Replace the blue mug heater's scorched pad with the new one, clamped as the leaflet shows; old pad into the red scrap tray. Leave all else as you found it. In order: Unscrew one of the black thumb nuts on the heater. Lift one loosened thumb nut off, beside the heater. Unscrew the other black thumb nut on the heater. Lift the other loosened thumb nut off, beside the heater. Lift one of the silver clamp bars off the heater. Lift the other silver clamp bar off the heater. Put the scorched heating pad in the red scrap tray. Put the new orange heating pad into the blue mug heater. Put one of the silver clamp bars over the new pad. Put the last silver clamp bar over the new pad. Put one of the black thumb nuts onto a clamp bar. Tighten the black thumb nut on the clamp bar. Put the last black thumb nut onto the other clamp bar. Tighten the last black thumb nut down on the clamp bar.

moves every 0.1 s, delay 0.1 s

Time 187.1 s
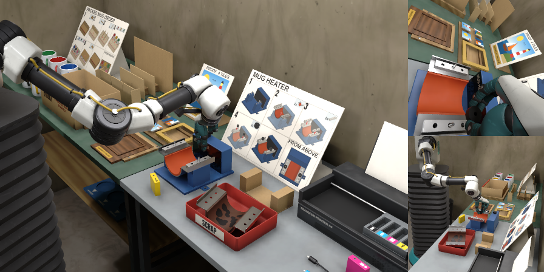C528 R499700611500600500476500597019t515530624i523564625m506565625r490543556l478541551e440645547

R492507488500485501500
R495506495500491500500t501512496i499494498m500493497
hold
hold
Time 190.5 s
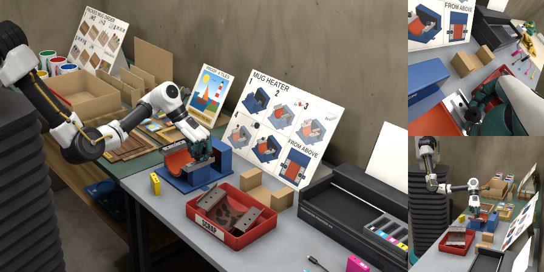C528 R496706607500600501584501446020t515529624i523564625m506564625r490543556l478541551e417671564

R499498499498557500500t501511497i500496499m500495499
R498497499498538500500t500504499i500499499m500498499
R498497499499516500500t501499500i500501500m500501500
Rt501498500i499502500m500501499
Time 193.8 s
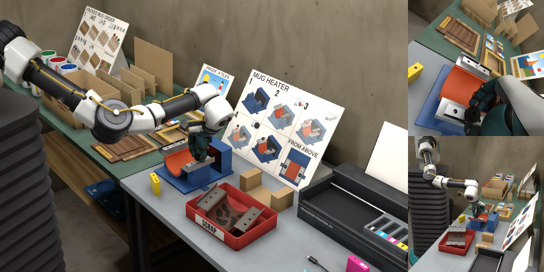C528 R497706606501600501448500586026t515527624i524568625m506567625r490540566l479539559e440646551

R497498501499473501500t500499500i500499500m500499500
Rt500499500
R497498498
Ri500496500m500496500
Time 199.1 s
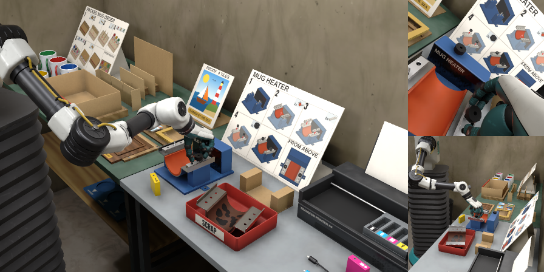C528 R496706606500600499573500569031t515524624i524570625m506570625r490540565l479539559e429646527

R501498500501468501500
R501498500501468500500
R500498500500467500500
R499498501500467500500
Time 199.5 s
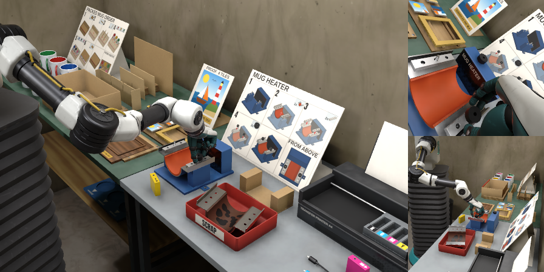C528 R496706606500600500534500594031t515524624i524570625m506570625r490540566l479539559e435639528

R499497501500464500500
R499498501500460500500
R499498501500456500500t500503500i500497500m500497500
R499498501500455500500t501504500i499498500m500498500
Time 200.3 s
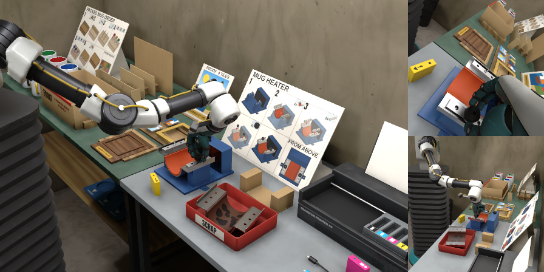C528 R497706606500600501431499573024t515528624i524568625m506567625r490540566l479539559e442646565

R497498498
Rt499500500i500496500m500495500
hold
Ri500498500m500498499
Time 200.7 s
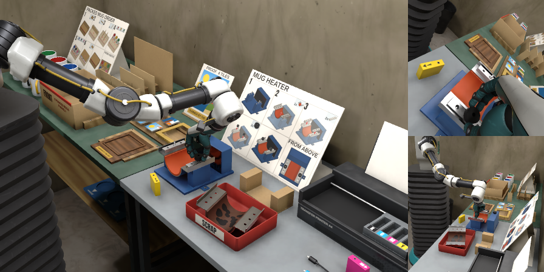C528 R497706607500600501424499566025t515526624i524566625m506566626r490540566l479539559e443645570

Rt501509498i499498499m500497498r500500499
Rt502517496i499494498m500494497r500500497l501501498
Rt502522493i499491497m500491496
R498498499500503500500t502520494r500500497l501500497
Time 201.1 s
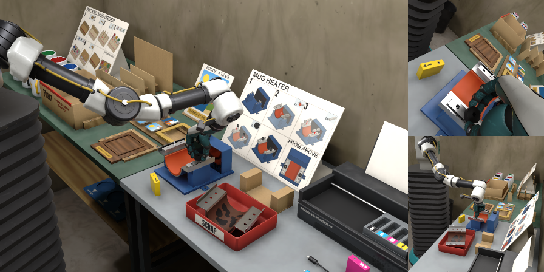C528 R497706607500600500425500566020t515529624i523564625m506563624r490540564l479539558e443645570

R498498499500517500500i498490497m500491497r500500497l500500498
R498498499500532499500r500500497l500500498
R498497498500541499500r500500497l500500498
R498498499500544500500t503519494r500500497l500501498
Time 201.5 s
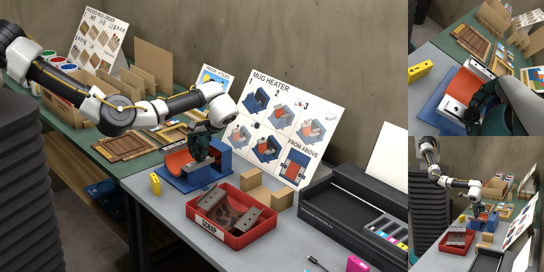C528 R497706606501600500447501585019t514530624i523564625m507563625r490540561l479540555e441647559

R498498499500545500500
R498498500501543500500m499490496r500501498l500501498
R498498500501538500500
R498498500501535500500
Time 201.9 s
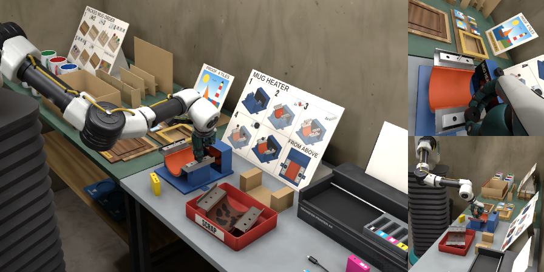C528 R497706606500600499504501600019t514530624i523564625m506563625r490540558l479541553e437642536

R498498500500534500500r499501499l500501498
R498498501500533499500
R498498501500532499500
R498498501501533499500r500501499
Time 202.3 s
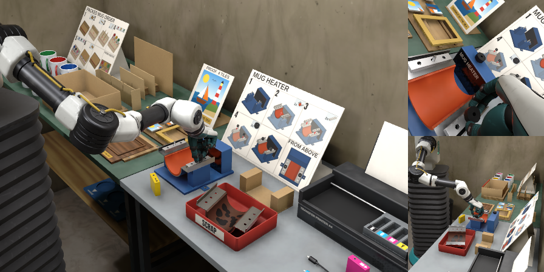C528 R497706606500600499548501588019t514530624i523564625m506562625r490541557l478542551e434639527

R498498501500536500500
R498498501500542500500
R498498501500549499500
R499498501500556499500
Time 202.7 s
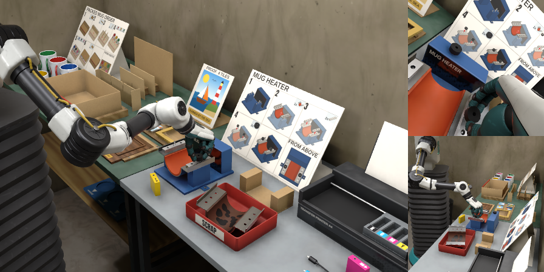C528 R496706606499600500586501551019t514530624i523564625m506563625r490542556l478542551e427649528

R499498501499558500500
R499498501499560500500
R499498501499560500500
R499498501499560500500
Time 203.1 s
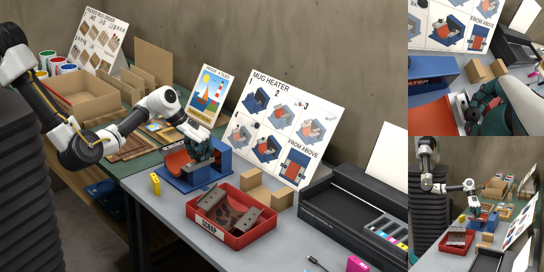C528 R496706606500600501596501473019t515530624i523564625m506562625r490542556l478542551e418668550

R499498501499560500500
R499498501499561500500
R499497501498557500500t502515496i500492498m500493497r500501500
R499497501498537500500t501505499i500498499m500498499
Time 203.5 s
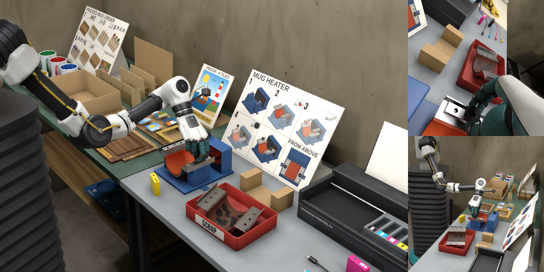C528 R496706606500600501545501411019t514529624i523564625m506562625r490542556l478542551e419669577

R499497500499516500500t500499500i500501500m500501500r500499500
Rt501498500i499502500m500502500r500499500
Rm500501500
R499498500
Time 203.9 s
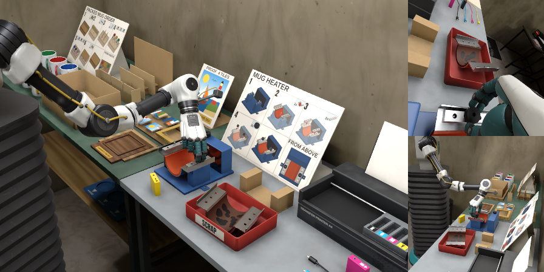C528 R496706606500600500523500403023t514527624i523565625m506564625r490542556l478542551e423664586

hold
Ri500499500
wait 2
R499498500500477500500t501497500i500503500m500503500
R499498500500454500500
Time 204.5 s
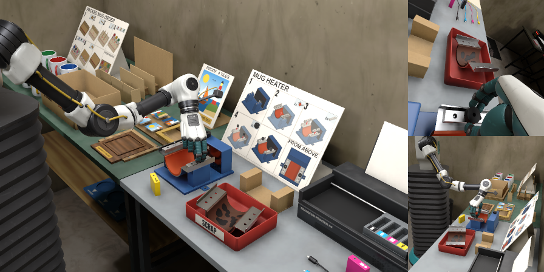C528 R496706606500600500523500403024t514526624i523565625m506565625r490542556l478542551e423664586

R498498499500442500500
R498498499500440500500
R499498499501441499500m500502500r500500503l500499504
R499498500501440500500i501501500r500499504l500499503
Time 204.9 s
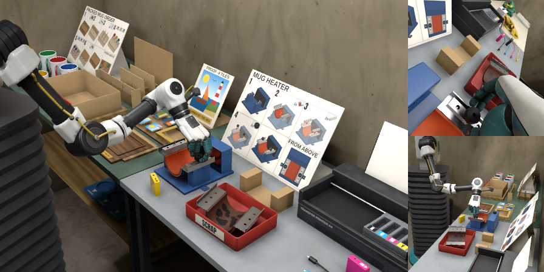C528 R496706606499600499582500442029t515524624i523568625m506568625r490542556l478542551e417671567

R499498501501440500500r500499508l501498506
R499498501501441500500l500500503
R498498501501444500500l500500503
R499498501501446501500r500500502l500500502
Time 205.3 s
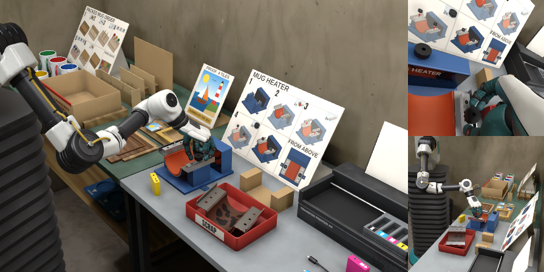C528 R496706606500600499598500522031t515524624i524569625m506569625r490540564l479540556e421661538

R499498501501453501500
R501497501501461501500
R501498500501466500500r500500501l500500501
R501498500501468500500
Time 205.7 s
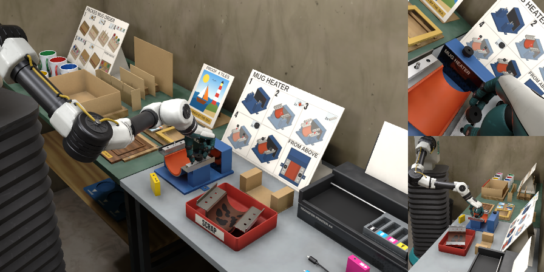C528 R496707606500600499563501578031t515524624i524569625m506569625r490540565l478540558e431643526

R501498500501468500500
R500497500500467501500l501499501
R499497501500467501500
R499498501500464500500
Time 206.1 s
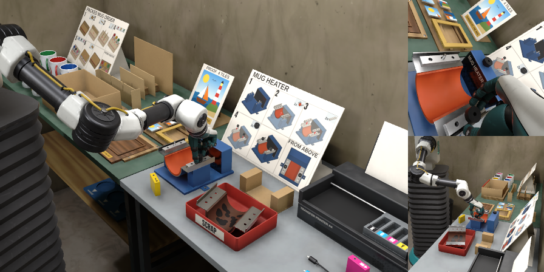C528 R496706606500600499522501597031t515524624i524569625m506569625r490540566l478540559e435639530

R499498501500459500500
R499498501500455500500t500503500i500497500m500498500
R499498501500455500500t500505500i500498500r500500499
R499499500500456500500t500503500i500498500m500498500
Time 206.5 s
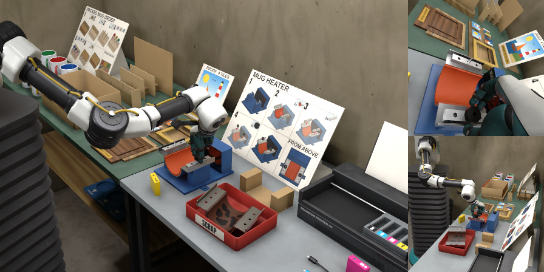C528 R497706606500600500468500595030t515524624i524569625m506569625r490540566l479539560e439646545

R498498500499460500500t500506499i499497499m500497499l500500499
R496498501499475500500t501513496i499493498m500494498r500500497l500500498
Rt501515496i499492498m500493498l501500497
Rr500500497
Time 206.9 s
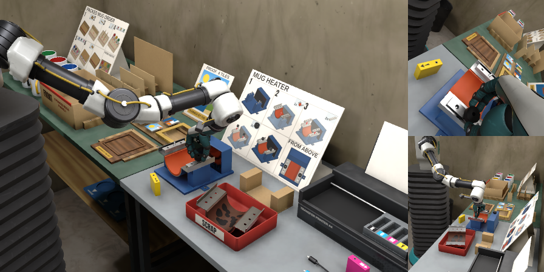C528 R497706607500600501425499567022t516528624i523565625m506565624r490540565l479539559e443645569

Rt501517495i499493498m500495498r500500497l501501497
Rt501519494i499493498m500494498r500500497
R498498499499504500500r500500497l500500498
R499498499499519500500t501520494i499492498m500493498r500500497l500500498
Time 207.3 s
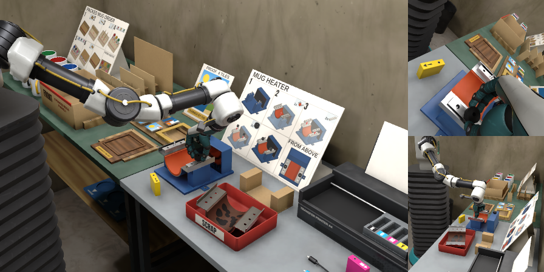C528 R497706607500600501424499565020t516529624i523564624m506564624r490540561l479540555e443645569

R498498499499534499500l500500498
R498498498499542499500r500501497l500501498
R498498499500544500500i499491498m499492497
R499498500500546500500
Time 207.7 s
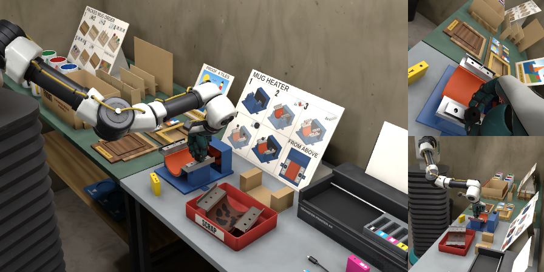C528 R497706606500600499454501589020t514529624i524564625m507564624r491540558l479540553e440647552

R498498500500543500500t503519494r499501499l500501499
R498499500501538499500
R498499500501535499500
R499498500500533499500t505519494r500502499
